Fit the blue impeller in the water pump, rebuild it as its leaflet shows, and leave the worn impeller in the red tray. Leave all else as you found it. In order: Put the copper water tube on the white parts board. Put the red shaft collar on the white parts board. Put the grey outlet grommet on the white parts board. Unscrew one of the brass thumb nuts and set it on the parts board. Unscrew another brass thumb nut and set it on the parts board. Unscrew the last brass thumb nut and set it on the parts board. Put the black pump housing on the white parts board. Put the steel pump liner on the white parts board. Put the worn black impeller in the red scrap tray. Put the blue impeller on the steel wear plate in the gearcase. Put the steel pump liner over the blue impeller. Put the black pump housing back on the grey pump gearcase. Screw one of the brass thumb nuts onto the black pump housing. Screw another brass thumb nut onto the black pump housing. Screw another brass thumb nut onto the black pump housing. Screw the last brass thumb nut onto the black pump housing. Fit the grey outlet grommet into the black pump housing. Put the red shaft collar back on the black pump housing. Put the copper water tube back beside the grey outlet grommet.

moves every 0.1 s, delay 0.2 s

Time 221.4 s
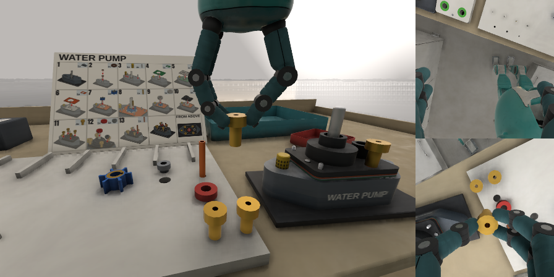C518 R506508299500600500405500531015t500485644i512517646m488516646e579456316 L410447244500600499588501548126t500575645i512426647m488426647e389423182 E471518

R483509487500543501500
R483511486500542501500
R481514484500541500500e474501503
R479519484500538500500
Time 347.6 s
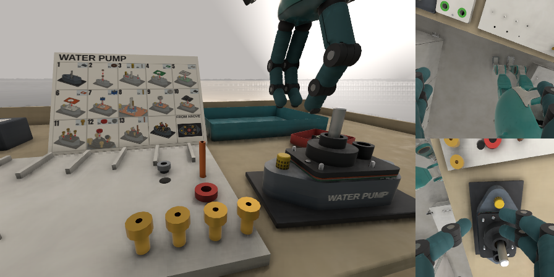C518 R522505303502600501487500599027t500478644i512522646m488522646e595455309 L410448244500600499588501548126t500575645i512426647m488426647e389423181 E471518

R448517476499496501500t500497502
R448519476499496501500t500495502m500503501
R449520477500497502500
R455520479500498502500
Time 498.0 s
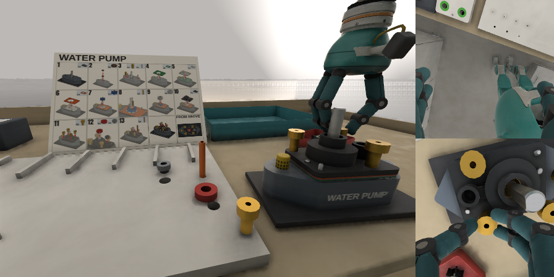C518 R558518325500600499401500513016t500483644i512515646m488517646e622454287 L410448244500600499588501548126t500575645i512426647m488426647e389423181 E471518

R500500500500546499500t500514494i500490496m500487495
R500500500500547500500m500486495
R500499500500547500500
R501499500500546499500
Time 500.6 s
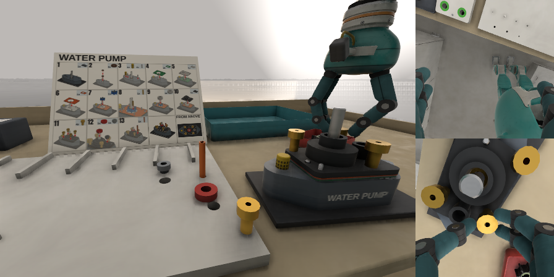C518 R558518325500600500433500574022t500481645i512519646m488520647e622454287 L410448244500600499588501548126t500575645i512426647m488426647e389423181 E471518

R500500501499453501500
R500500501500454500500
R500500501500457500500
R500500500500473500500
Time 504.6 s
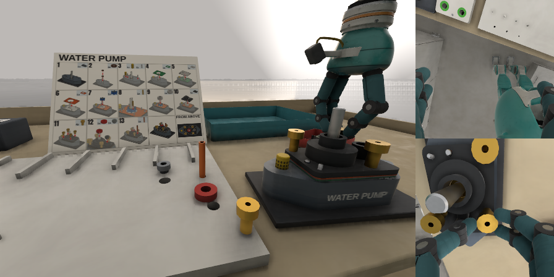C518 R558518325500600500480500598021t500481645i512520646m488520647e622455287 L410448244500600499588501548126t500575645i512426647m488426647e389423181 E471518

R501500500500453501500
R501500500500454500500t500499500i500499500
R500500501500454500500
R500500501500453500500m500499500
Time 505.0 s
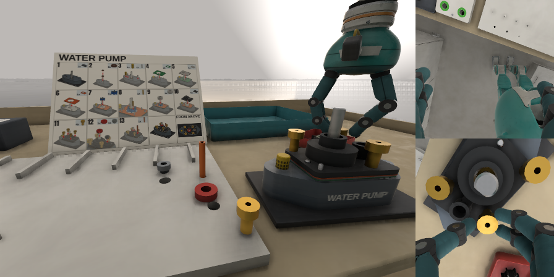C518 R558518325499600500421500561023t500480645i512520646m488521647e623455287 L410448244500600499588501548126t500575645i512426647m488426647e389423181 E471518

R500500501500453500500t500499500
R500500501499457500500i500501500
R501500501499473500500m500501500
Rm500501500
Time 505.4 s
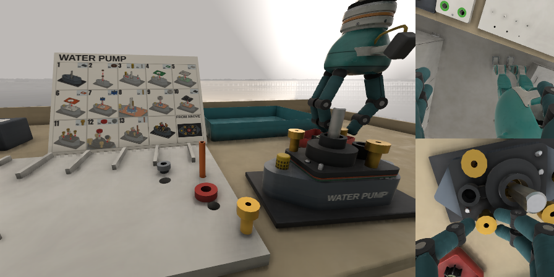C518 R558518325500600500400500495023t500479645i512519646m488520647e623456287 L410448244500600499588501548126t500575645i512426647m488426647e389423181 E471518

R500499500
hold
hold
hold
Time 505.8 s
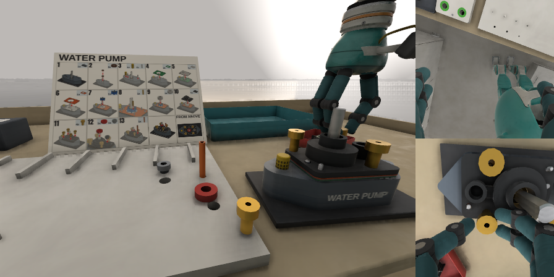C518 R558517326500600500402500479024t500479645i512520646m488521647e623456287 L410448244500600499588501548126t500575645i512426647m488426647e389423181 E471518

R500501500501501500500t500504500i500496500m500495500
R500501500501502500500
R500500500500503500500t500504500i500496500m500495500
R500500500500505500500t500502499i500499500m500497499
R500500500500516500500t500509496i500495498m500493497
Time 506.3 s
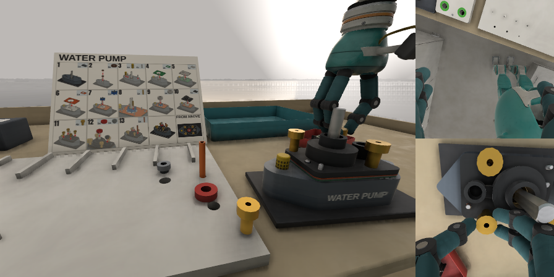C518 R558518326500600500402500482019t500481646i512517646m488518647e623456287 L410448244500600499588501548126t500575645i512426647m488426647e389423181 E471518

R500500499500528500500t500515493i500490496m500488495
R500500499500538500500t500515494i500490496m500486495
R500499499500544500500t500515494i500490497m500486495
R500499499500546500500
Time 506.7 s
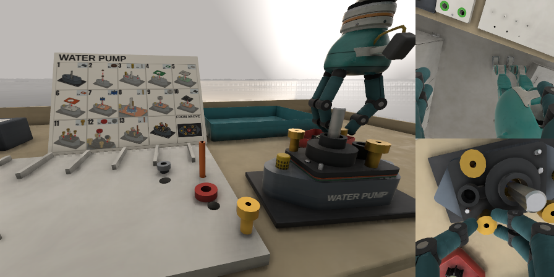C518 R558518325500600500401500512016t500483644i512515646m488518646e623456287 L410448244500600499588501548126t500575645i512426647m488426647e389423181 E471518

R500499499500547499500
R500499500500547499500i500490496
R500499500500547500500
R500499499501547500500
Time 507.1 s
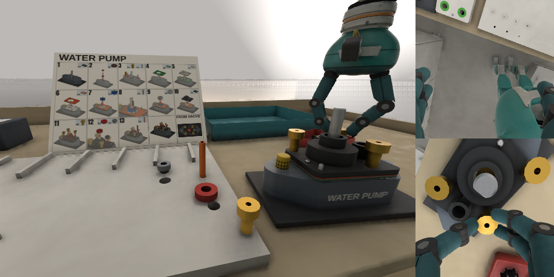C518 R558518325500600500432500574016t500484644i512515646m488518647e623455287 L410448244500600499588501548126t500575645i512426647m488426647e389423181 E471518

R500500499500546499500
R500500500500547499500
R500499500500544500500
R501499499500527500500
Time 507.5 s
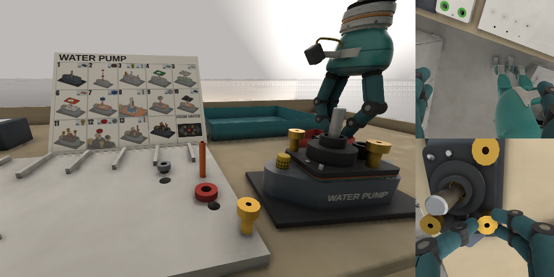C518 R558518325500600500497500600015t500484644i512515646m488518647e623456287 L410448244500600499588501548126t500575645i512426647m488426647e389423181 E471518

hold
hold
R501499499500500500500
hold
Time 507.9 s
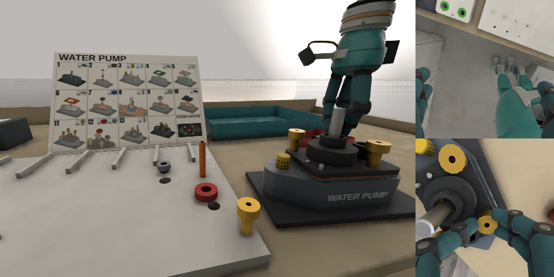C518 R557518325499600500530500596015t500484644i512515646m488518647e622456287 L410448244500600499588501548126t500575645i512426647m488426647e389423181 E471518

Rt500510496i500492497m500489496
Rt500504499i500497499m500496499
R501499499500495500500t500499500i500501500m500501500
R501500499500482500500t500498500i500502500m500502500
R501500499500469500500i500502500m500502500
R501500500499460500500e501497499
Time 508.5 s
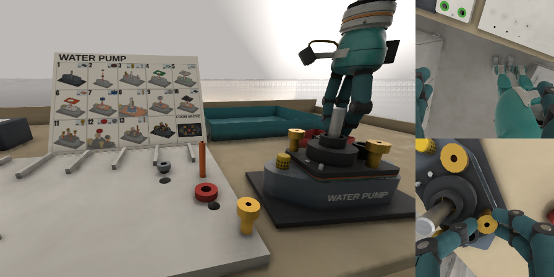C518 R558518325499600500518500598020t500482645i512518646m488519647e623455287 L410448244500600499588501548126t500575645i512426647m488426647e389423181 E471518

R501500500499455500500
R501500500500453500500i500498499
R501500500500454500500
R500500501500453500500
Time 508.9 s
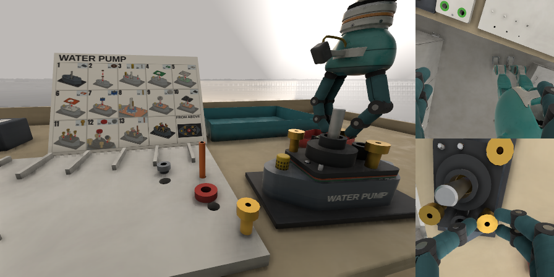C518 R558518325500600500455500589021t500482645i512519646m488521647e622455287 L410448244500600499588501548126t500575645i512426647m488426647e389423181 E471518

R500500501500453500500
R501500500500453500500i500499500
R501500500499454500500
R500500501499454500500t500499500i500501501
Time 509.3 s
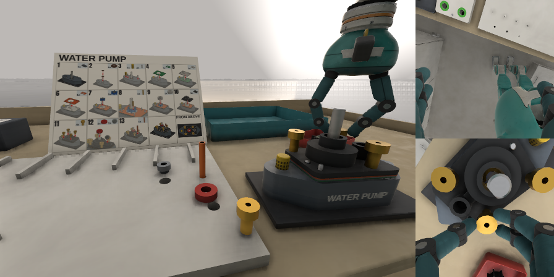C518 R558518325500600500411500546021t500481645i512518646m488521647e623455287 L410448244500600499588501548126t500575645i512426647m488426647e389423181 E471518

R500500501500457501500
R500500501500473501500
R500500500500491500500
Rt500499501
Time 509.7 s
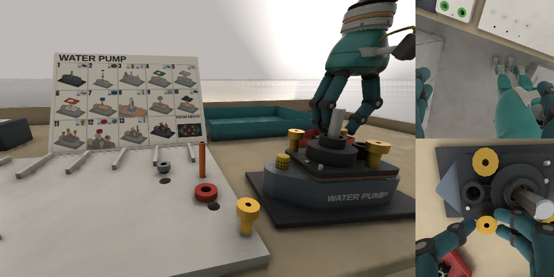C518 R558518326499600500401500483022t500481645i512519646m488521647e623456287 L410448244500600499588501548126t500575645i512426647m488426647e389423181 E471518

Rt500498501i500501500
Rt500503501i500496500m500495500
R500499500500501500500t500503499i500498499m500497499
R500499500500502500500t500509497i500493498m500493498
R500500500500503500500t500514494i500490496m500489496
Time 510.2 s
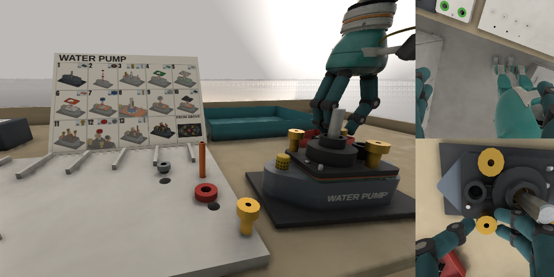C518 R558518326500600500402500480020t500481646i512518647m488519647e623456287 L410448244500600499588501548126t500575645i512426647m488426647e389423181 E471518

R500500500500505500500t500511496i500492498m500490497
R500500500500516499500
R500499500500528499500i500493498
R500500499500538500500
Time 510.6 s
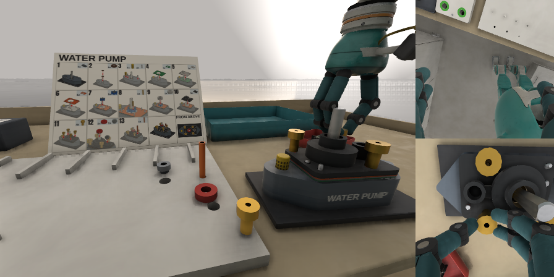C518 R558518326500600500401500488016t500484645i512515646m488517646e623456287 L410448244500600499588501548126t500575645i512426647m488426647e389423181 E471518

R500500499501544500500
R500499499501546500500
R500500500500547500500
R500500500500547500500
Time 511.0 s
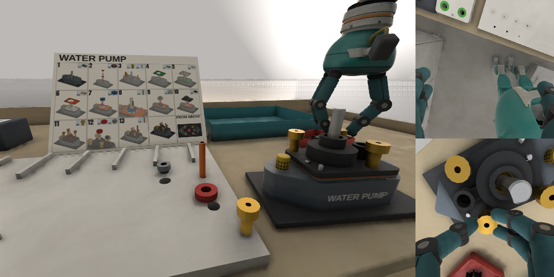C518 R558518325500600500407500537015t500484645i512515646m488517646e623456287 L410448244500600499588501548126t500575645i512426647m488426647e389423181 E471518

R500500499500546499500t500512495i500491497m500490496
R500500500500547499500t500513495i500490497m500489496
R500500500500547500500t500515494i500489496m500487495
R500500499500547500500
